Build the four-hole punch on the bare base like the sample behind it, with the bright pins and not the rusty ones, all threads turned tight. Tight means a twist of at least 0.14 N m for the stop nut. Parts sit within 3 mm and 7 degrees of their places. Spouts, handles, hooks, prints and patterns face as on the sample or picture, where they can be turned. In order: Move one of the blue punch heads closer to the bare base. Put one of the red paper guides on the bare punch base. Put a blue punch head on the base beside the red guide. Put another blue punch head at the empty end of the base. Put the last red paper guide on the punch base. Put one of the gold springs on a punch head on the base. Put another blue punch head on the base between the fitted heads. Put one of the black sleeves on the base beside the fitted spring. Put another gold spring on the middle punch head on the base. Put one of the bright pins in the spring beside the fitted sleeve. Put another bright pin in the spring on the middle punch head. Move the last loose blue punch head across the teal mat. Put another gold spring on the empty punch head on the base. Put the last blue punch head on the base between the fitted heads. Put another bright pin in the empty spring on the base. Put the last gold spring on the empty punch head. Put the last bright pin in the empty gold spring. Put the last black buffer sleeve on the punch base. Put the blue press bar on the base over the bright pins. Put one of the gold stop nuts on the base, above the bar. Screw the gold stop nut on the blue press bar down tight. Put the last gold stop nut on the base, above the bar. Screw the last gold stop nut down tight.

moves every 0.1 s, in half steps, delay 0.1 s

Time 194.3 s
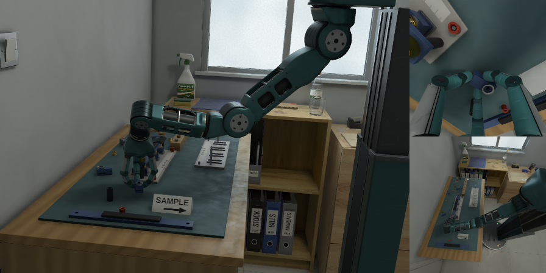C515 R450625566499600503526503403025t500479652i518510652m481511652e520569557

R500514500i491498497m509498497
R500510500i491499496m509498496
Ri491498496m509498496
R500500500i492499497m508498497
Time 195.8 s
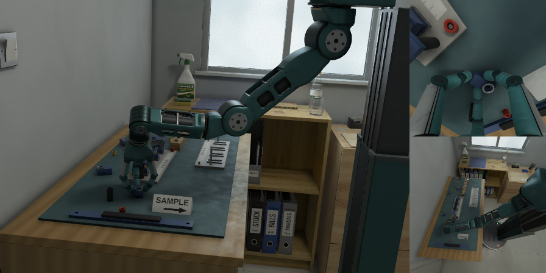C515 R450627566500600503526503403030t500477652i520511653m479512652e520569557

R500476500500504500500t500490500i509505500m492504500
R499464497499508502500
R495460494500522508500
R491466489498536512500
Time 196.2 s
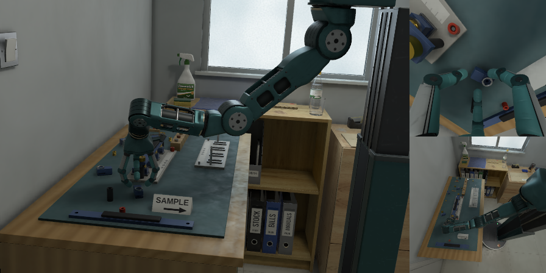C515 R450621565499600503521503402047t500468652i528516653m473516652e520569557

R484474484495550517500
R476484482493562521500
R470490482490566520500
R464492480487566521500
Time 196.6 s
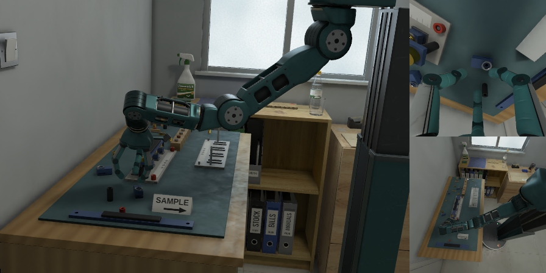C515 R445616561484599502475498403049t500467652i529517653m471516652e514561555

R460490481485566522500
R458490480481566521500
R460490481477564520500
R462490480474564521500
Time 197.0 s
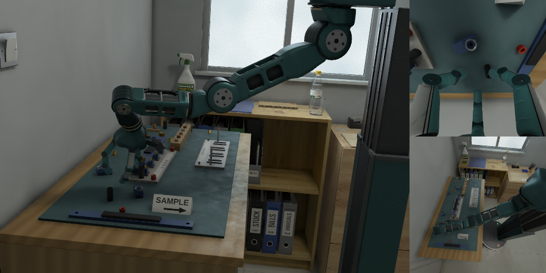C515 R436614557470595500435479427049t500467652i529517653m471516652e506549555

R469490480473564521500
R475490480469564518500
R481492479469562513500
R488494479468562509500
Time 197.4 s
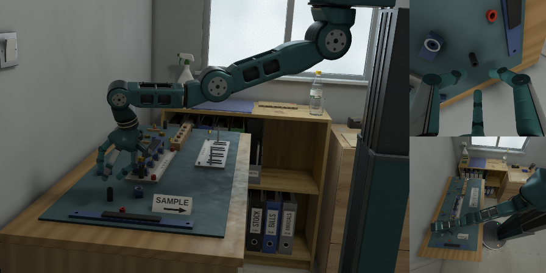C515 R430612552457590498414458471049t500467652i529517653m471516652e504545557

R496498480465562504500
R504500480465562497500
R508502482467562492500
R510504482468562490500
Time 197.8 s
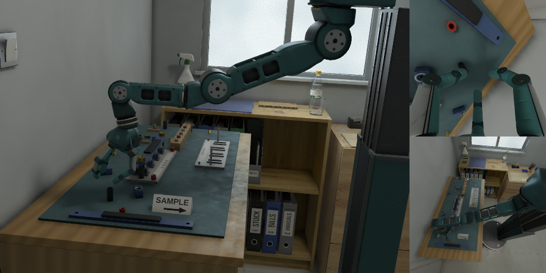C515 R430612548456590497412458523049t500467652i529517653m471516652e505547560

R512506481469564486500
R516508482471564485500
R518506483473564485500
R520508483476564484500
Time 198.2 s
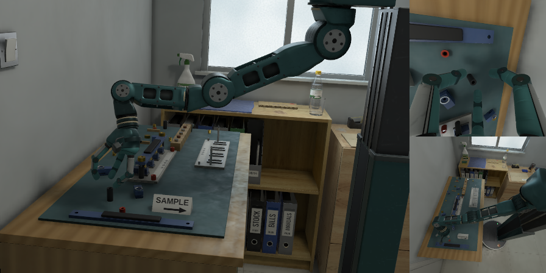C515 R433614544464593496431476568049t500467652i529517653m471516652e508552562

R520506483476566484500
R519506485478566485500
R521508486482566484500
R522506484482568484500
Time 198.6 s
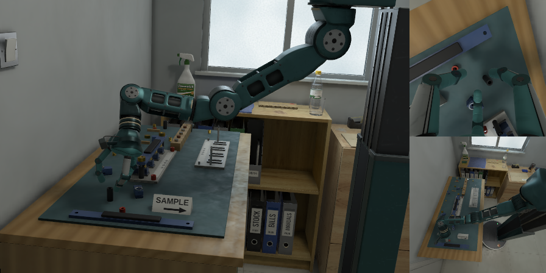C515 R437615541474596497471495595049t500467652i529517653m471516652e513562563

R520506483484568484500
R519508485486568485500
R518508483488568484500
R516508482490568484500
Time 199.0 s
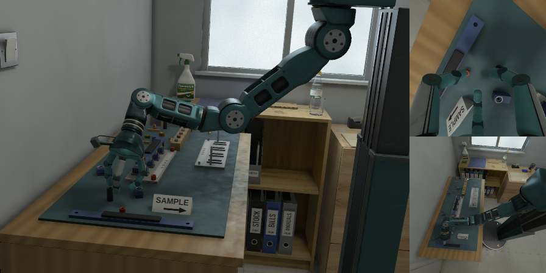C515 R442616537483599497521507598049t500467652i529517653m471516652e520570562

R512508483492570485500
R510510482494570486500
R508510482496568486500
R505510483498568487500
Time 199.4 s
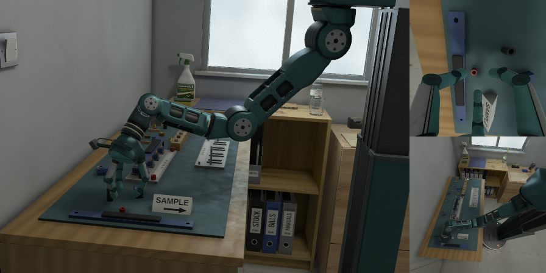C515 R444618533493600498567506574049t500467652i529517653m471516652e524573558

R505512485499560489500
R502514486500548492500
R501512490502530494500
R500506494501514496500
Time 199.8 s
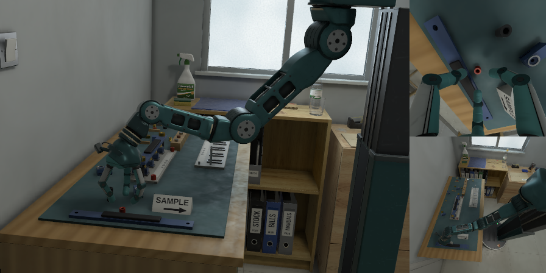C515 R445621530499600500589501546049t500467652i529517653m471516652e524573554

R501504498
hold
hold
R500498500
hold
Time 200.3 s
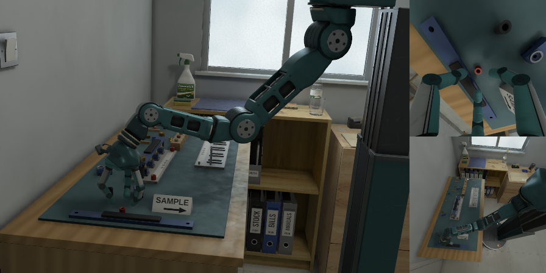C515 R445622530500600500590500544049t500467652i529517653m471516652e524573553

hold
Rt500504501i495497500m504498500
R500498500t500510501i491495500m509495500
R500496500t500502500i496498499m504498499
Rt500506498i491495497m508495497
R500498500t500504500i497498500m503498500
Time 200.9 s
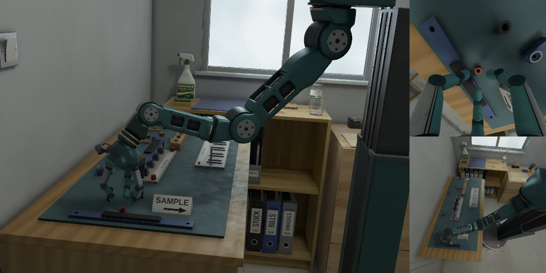C515 R445621530500600500590500545036t500473653i522513652m477513652e524573553

R500498500t500503500i498499500m501499500
R500496500t500504499i496498499m504498499
R499498502500502500500t500501500i501500500m499501501
R496512505t500503499i497498499m502499499
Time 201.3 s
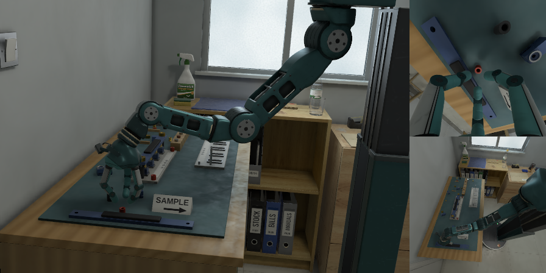C515 R445620530500600500590500544026t500478652i518510651m481511651e524573553

R494528506t500499501i502501501m499501501
R494536505t500501500i499499500m502499500
R497536503t500504498i495497498m505497498
R497526501t500499500i501501501m500500501
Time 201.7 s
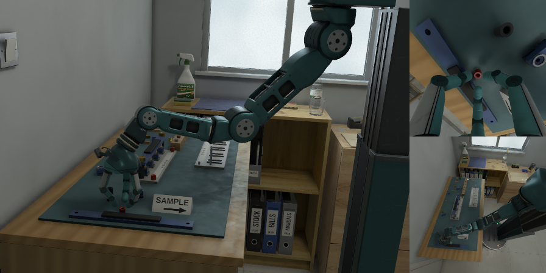C515 R444626531500600500590500544025t500479652i518510651m482511652e524572554

R499514502
Rm497502502
Rt500499501
hold
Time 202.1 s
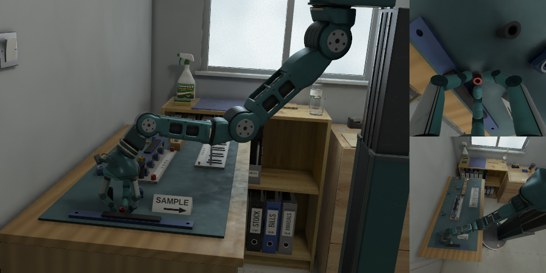C515 R444629531500600500590500544027t500478652i519511652m481511652e524572554

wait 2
Rt500505500i496498500m504497500
R501500498
Rt500505500i496497500m505497500
Rt500505500i495497500m505497500
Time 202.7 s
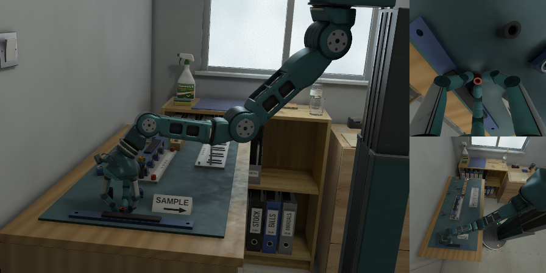C515 R444629531500600500590500544019t500483653i516509653m485509653e524572554

Rt500505500m505497500
Rt500505500i495497500m505497500
Rt500502499i497498498m503498498
Rt500503498i495497497m505497497
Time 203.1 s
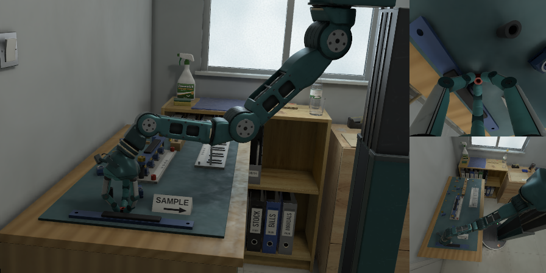C515 R444629531500600500590500544013t500486653i513508654m487507654e524572554

R498500499
R498494499
R501482503
R504470508
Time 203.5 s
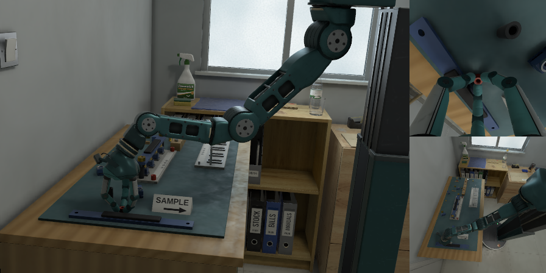C515 R444627531500600500590500544013t500486653i513508653m488507653e524572554

R510462522500502500500
R518458541500504500500
R528460563500504500500
R536466580500506500500
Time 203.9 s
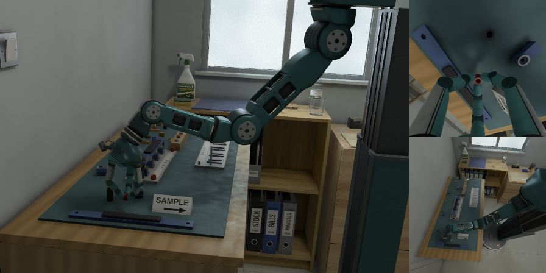C515 R447619539499600500591501542013t500486653i513508653m488507653e527576558

R541470588501508498500
R545472592501508498500
R545474592501508498500
R545476592501508498500
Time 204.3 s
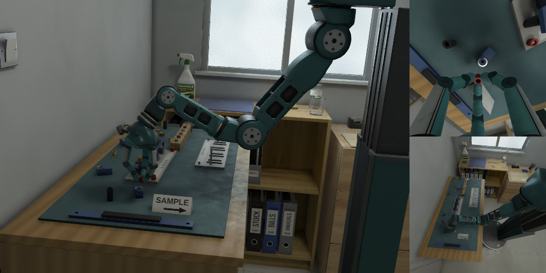C515 R457613559499600500593501536013t500486653i513508653m488507653e534582566

R545478592501510498500
R545480590501512498500
R547480590501512498500
R547482590500512500500
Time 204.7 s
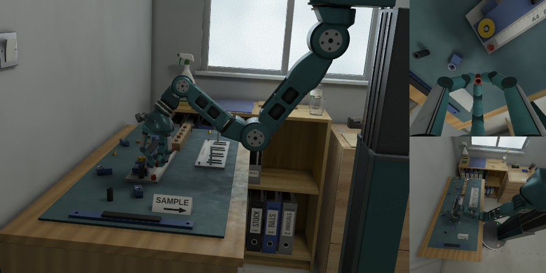C515 R466608578500600500596500529013t500486653i513508653m488507653e539585574

R549484591500514500500
R549486591501514498500
R551486591501514498500
R551490590501516498500
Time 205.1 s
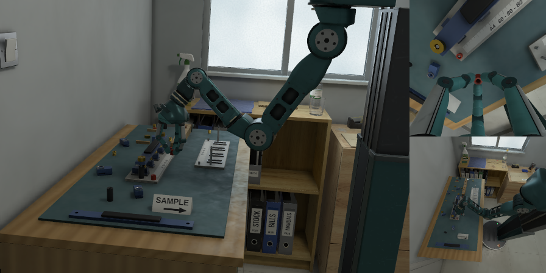C515 R477605598499600499598501519013t500486653i513508653m488507653e544587582

R551492590501516498500
R551492590503516499500
R551494590503516499500
R550496587500516500500
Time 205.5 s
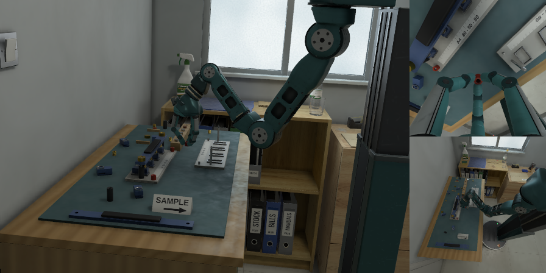C515 R489603617500600500600500506013t500486653i513508653m488507653e549587590

R545502577500514500500
R538510560501512498500
R525514539501508498500
R513512519
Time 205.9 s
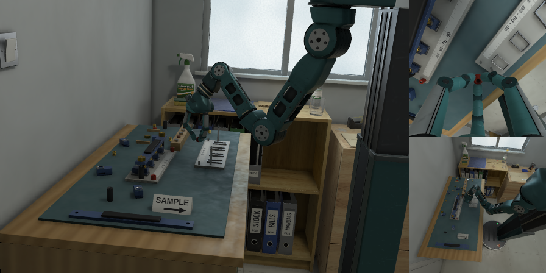C515 R496604630500600499600500498013t500486653i513508653m488507653e552587594

R503508505
hold
hold
hold
hold
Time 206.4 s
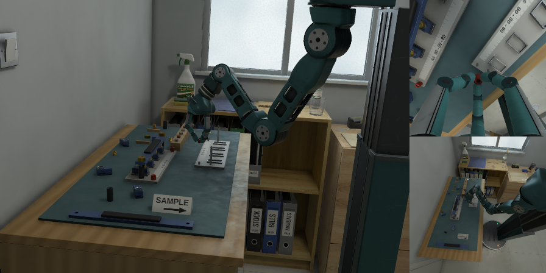C515 R497606631500600500600500497013t500486653i513508653m488507653e553587595

hold
R501518498
R499538497
R499548496
R499546497501500503500
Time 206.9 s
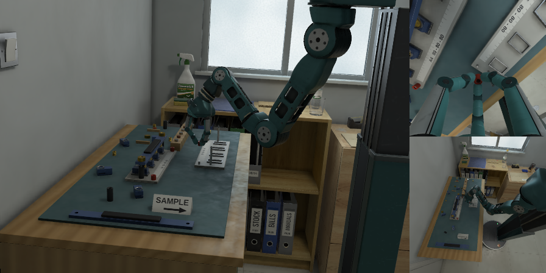C515 R497611631501600500600499497013t500486653i513508653m488507653e556589592

R501546498
R500544500
R500536500
R500526500
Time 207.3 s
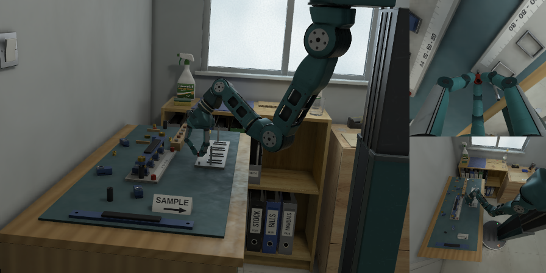C515 R497621631500600500600500497013t500486653i513508653m488507653e559591589

R501516498
R501510498
hold
R500502500
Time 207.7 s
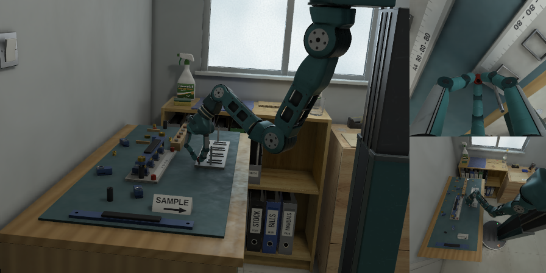C515 R497624631499600500600501497013t500486653i513508653m488507653e560591589

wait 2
Rt500504498i494496497m506497497
Rt500508496i490493494m510495494
Rt500510495i487492492m513493492
R500502500t500510495i486491492m514492492
Rt500512494i484490490m516491490
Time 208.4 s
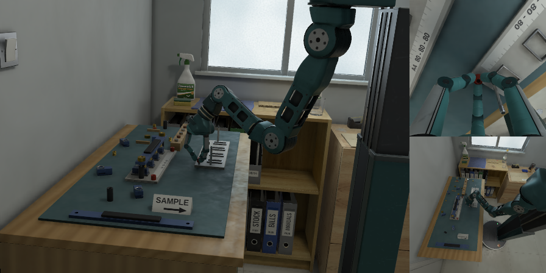C515 R497624631499600500600501497011t500487652i513507652m489507652e560591588

R500504500t500513493i482489489m517491489
R500508500i482489488m517491489
R500512500i482488488m517491489
R500518500t500514493i480487487m519490489
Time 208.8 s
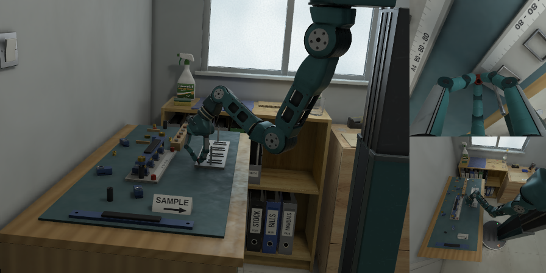C515 R497625631499600500600501497010t500487652i513507652m489506651e560591588

R500520500t500515492i479487486m520489487
R500520500i478486485m520489487
Ri479487486m520489487
Ri479487486
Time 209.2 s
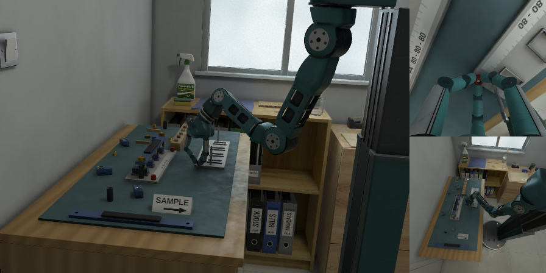C515 R497627631499600500600501497010t500487651i512507652m489506651e560592588

R499504502t500516491i478486485m521489486
R500498500
R500496500
hold
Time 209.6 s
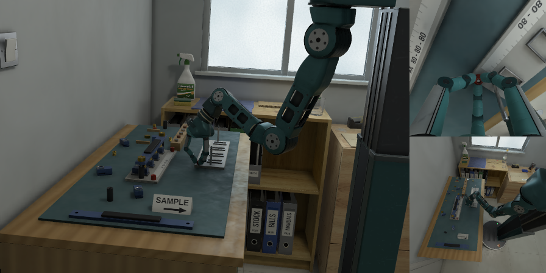C515 R497627631500600500600500497010t500487651i513507652m489506651e560592588

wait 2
Ri478486485m521489486
Ri478486485m521489486
Ri478486485m521489486
Ri478486485m521490486
Rt500512494i483489490m516492491
R499496502t500504498i494496497m506497497
Rt500499500i501500500m499500500
